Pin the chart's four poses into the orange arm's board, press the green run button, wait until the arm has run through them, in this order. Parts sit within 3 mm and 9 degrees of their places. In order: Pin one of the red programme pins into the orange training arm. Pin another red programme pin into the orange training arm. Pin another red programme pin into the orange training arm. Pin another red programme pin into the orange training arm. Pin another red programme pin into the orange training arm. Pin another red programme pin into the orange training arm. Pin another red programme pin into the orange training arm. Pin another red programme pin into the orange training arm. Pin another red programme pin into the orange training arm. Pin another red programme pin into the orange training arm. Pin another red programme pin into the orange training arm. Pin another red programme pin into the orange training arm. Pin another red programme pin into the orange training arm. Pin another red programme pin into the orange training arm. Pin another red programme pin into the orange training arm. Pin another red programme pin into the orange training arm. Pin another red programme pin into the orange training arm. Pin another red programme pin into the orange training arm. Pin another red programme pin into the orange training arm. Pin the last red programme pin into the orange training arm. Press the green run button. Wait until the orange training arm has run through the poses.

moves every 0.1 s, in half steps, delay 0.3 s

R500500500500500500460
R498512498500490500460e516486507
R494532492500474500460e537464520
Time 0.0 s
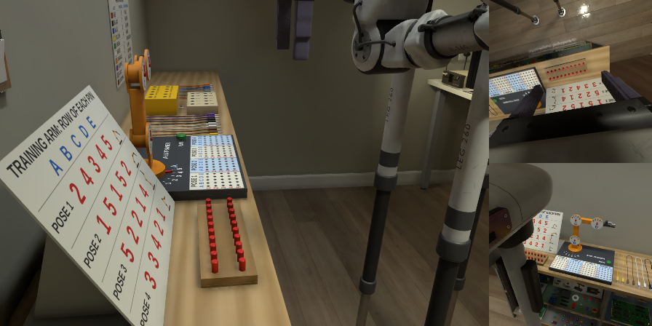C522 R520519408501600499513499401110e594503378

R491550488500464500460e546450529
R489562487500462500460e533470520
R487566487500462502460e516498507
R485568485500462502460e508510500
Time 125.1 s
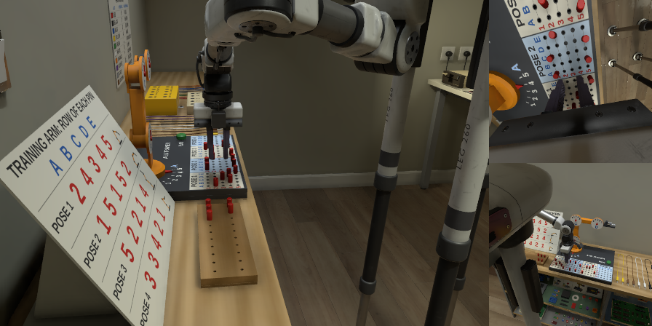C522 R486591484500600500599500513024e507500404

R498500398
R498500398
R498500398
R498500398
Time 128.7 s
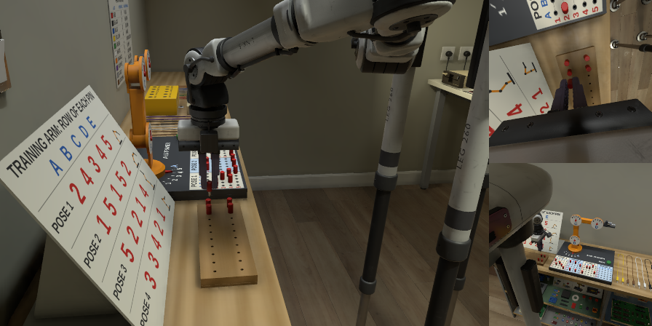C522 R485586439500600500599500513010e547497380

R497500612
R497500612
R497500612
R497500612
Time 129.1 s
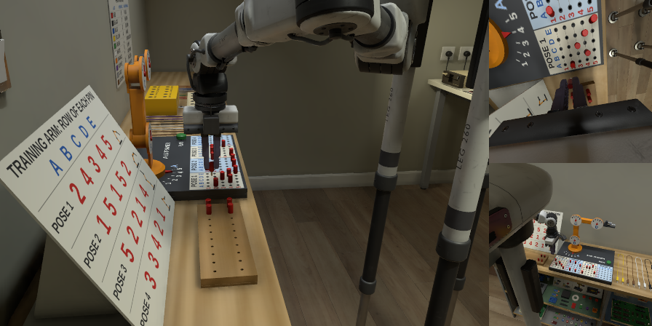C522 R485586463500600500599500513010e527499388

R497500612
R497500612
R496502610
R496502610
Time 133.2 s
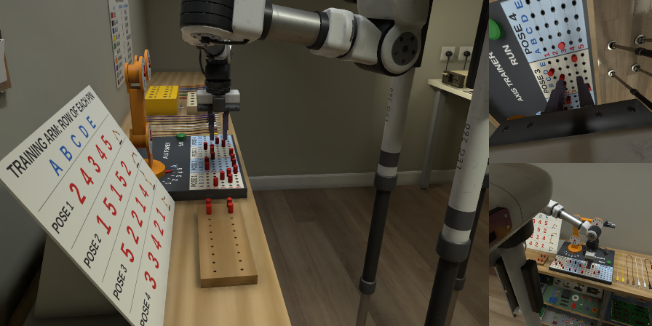C522 R485591518499600500599501513024e488505432

R515500387
R515500387
R515500385
R515500385
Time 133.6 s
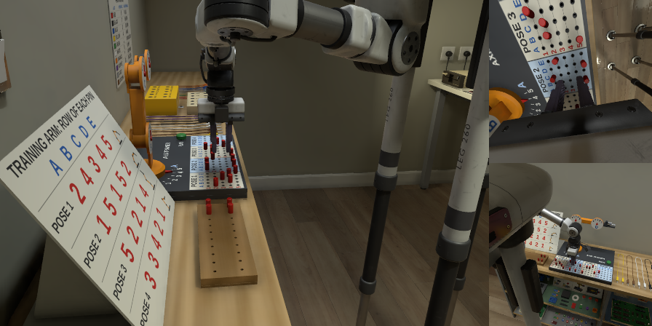C522 R488591494500600500599500513024e501502409

R515500387
R513500387
R515500385e615492449
R514502397
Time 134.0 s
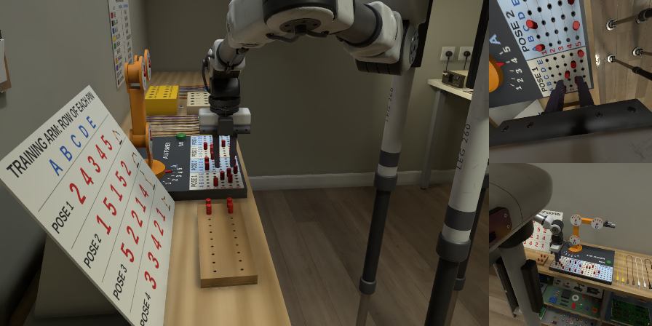C522 R492591469500600500599500513024e522498391

R511506417
R507514444
R502522472
R502522492
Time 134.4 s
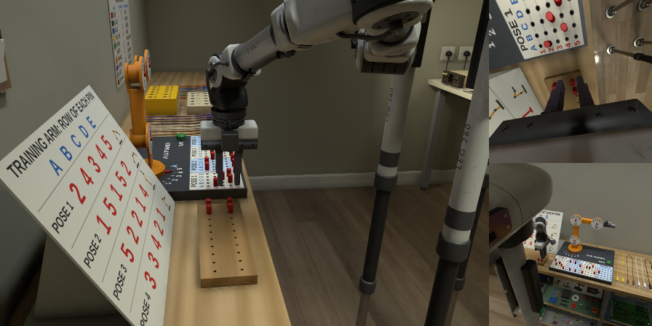C522 R495591446500600500599500513024e546496380

hold
hold
hold
R500514498
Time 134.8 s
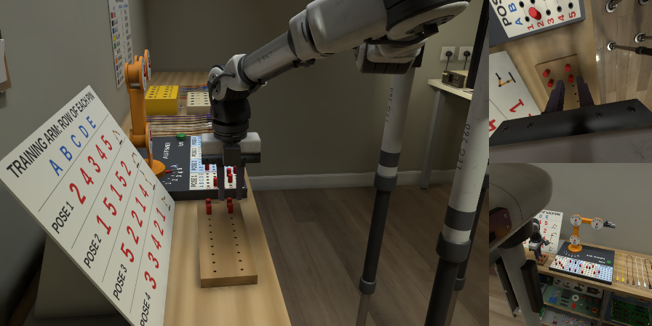C522 R496595438500600500599500513024e552497378

R500526498
R500524500
R500516500
hold
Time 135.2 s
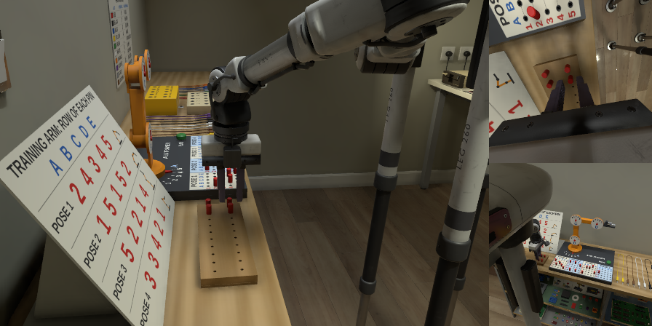C522 R496596438500600500599500513024e552498378

hold
hold
R500500500500500500476
R500502500
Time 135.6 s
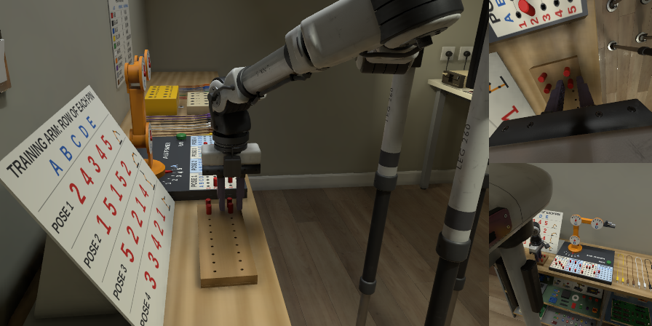C522 R496600438500600500599500513024e550500378

hold
hold
hold
hold
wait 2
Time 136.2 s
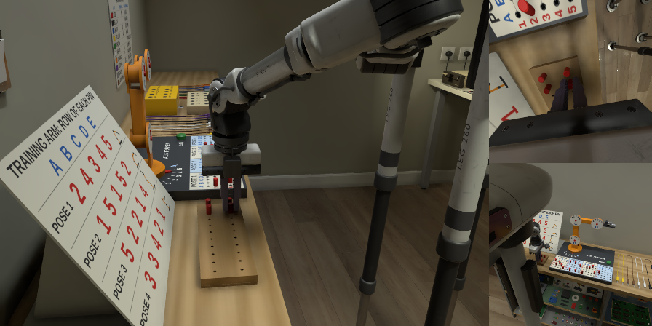C522 R496600438500600500599500513010e550501378

R500474500
R500448502
R497436516e512474503
R494440536e494504500
R490464569e452516507
R488488597
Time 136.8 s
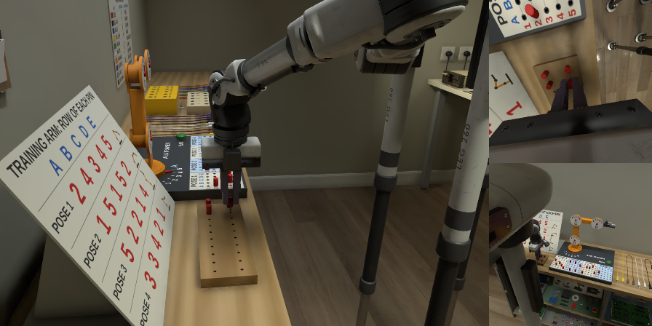C522 R496595438500600500599500513010e552497378

R484500611
R484500611
R486500609
R486500609
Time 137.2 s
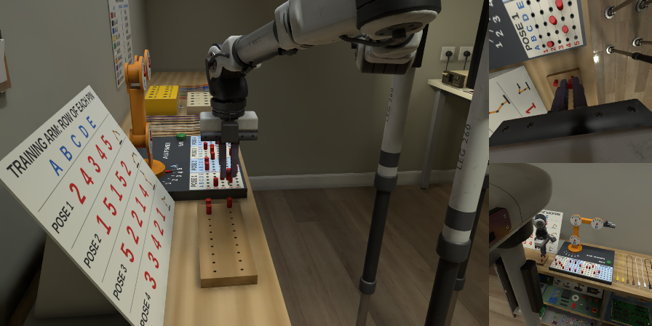C522 R494586452500600500599500513010e543498381

R486500611
R484500609
R486500609
R486500609
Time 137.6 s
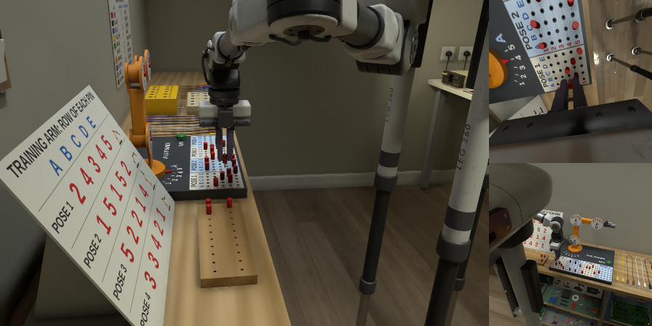C522 R491586475500600499599500513010e518500393

R484500609
R484502609
R486502607
R486500607
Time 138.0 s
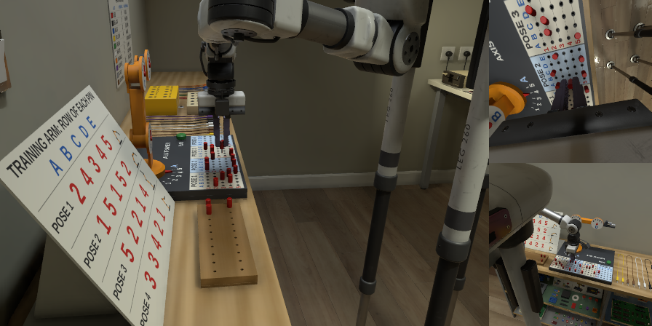C522 R488586499500600499599500513010e499502412

R484500607
R484502605
R489508585
R493516558
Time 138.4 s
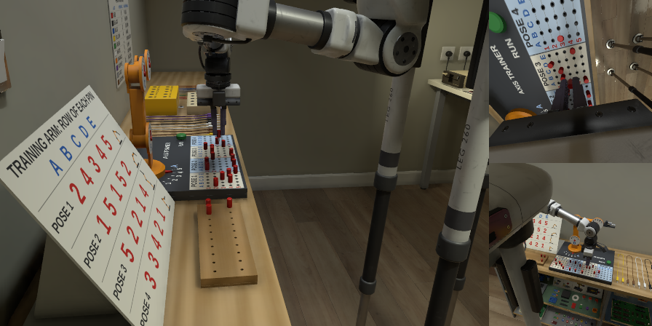C522 R484586522500600500599500513010e487505434

R496530530
R497536512
R498526502
hold
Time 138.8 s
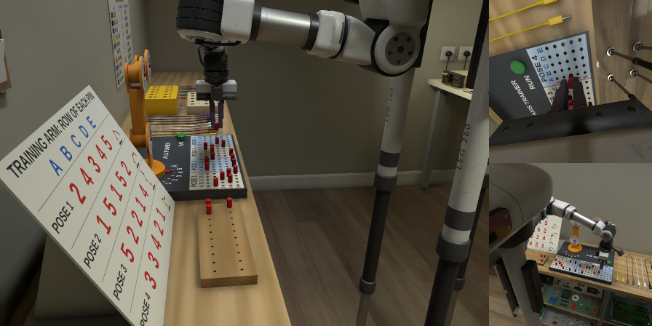C522 R482588540500600500599500513010e482508451

hold
hold
R500502500
R500506502
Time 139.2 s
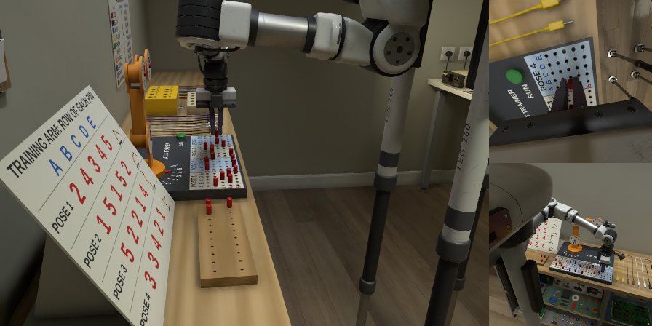C522 R482593542500600500599500513010e482511453

R500510502
R500514500
R500520498
R502520500
R502514500
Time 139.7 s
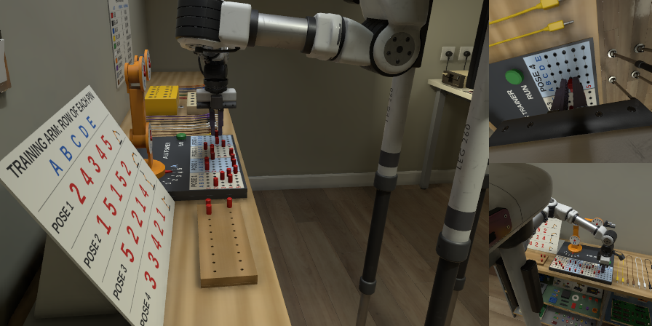C522 R482594542500600500599500513010e482512454

hold
hold
R500504500500500500514
hold
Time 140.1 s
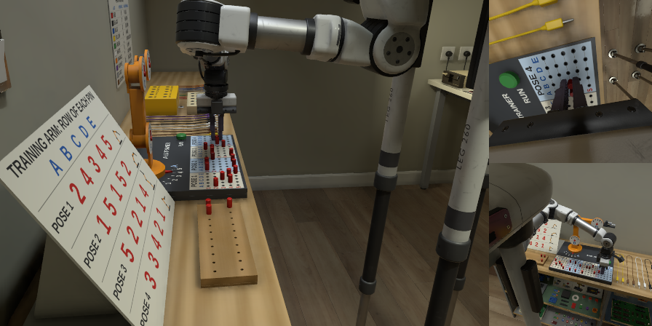C522 R482598542500600500599500513010e481514454

hold
hold
hold
hold
R500488500
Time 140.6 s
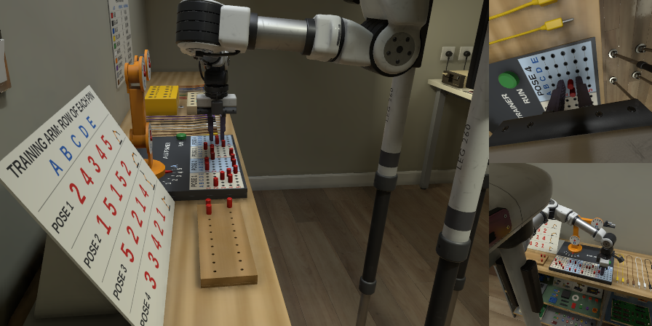C522 R482598542500600500599500513024e481514454

R500468500
R499460488
R500470464
R500484436
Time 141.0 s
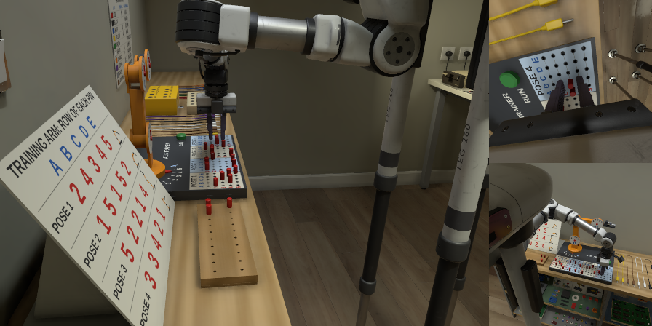C522 R482596542500600500599500513024e481514454

R503494410
R504498396
R504498394
R504500394
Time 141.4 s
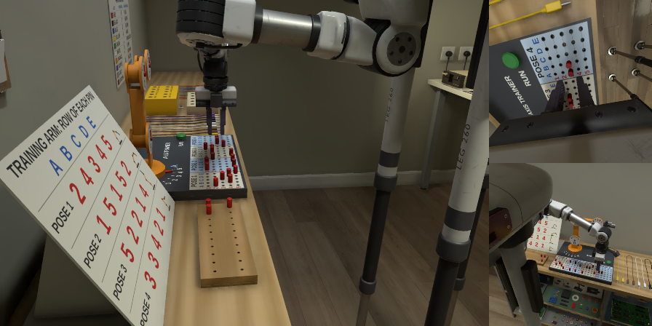C522 R482591532499600501599500513024e483509446

R502500394
R504500394
R504500394
R504500394
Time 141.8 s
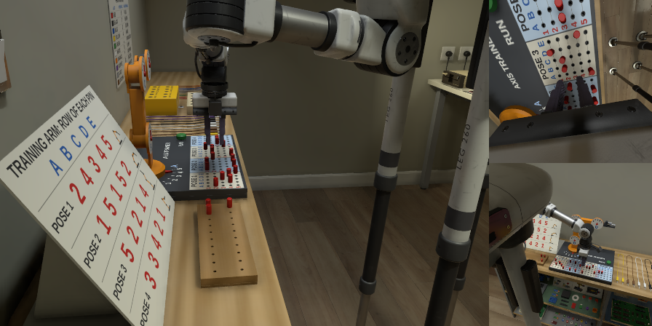C522 R483591509499600501599501513024e491506425

R502500394e575494413
R502500394
R502500394
R504500392
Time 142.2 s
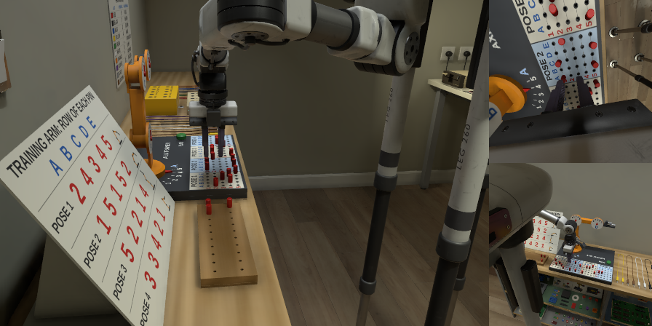C522 R483591486499600500599501513024e504503405

R504500392
R504500394
R504500394
R502502402
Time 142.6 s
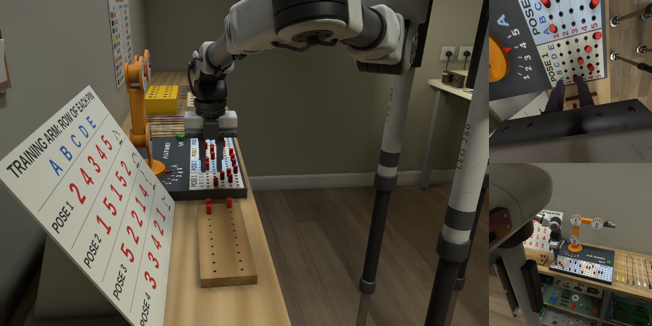C522 R484591463500600501599500513024e523501390

R501508418
R501514444
R500522474
R500520492
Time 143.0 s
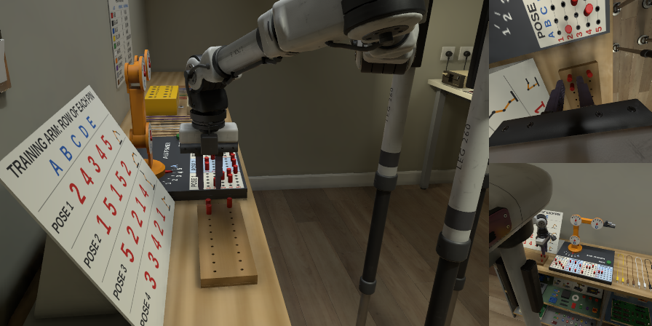C522 R485591442500600501599500513024e542499381

R500510498
R500502500
hold
hold
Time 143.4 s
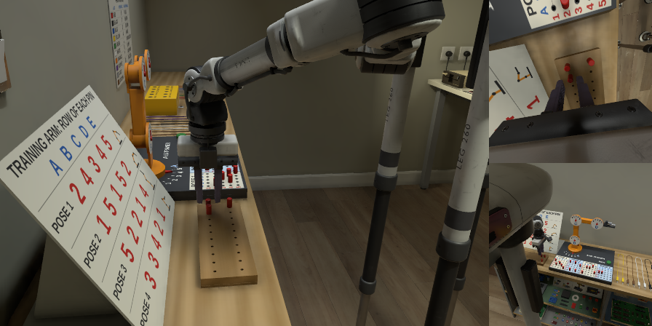C522 R485595436500600500599500513024e546501379

R500514500
R500526502
R500524502
R500516502
R500508500
